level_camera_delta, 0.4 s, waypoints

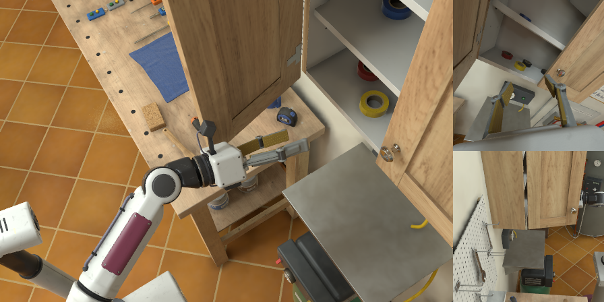R 35 838 481, 91 17 38, 39 -65 -65, 80. Camera 2350, -10 87 48, 99 11 0

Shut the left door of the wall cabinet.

R386485466452503471500
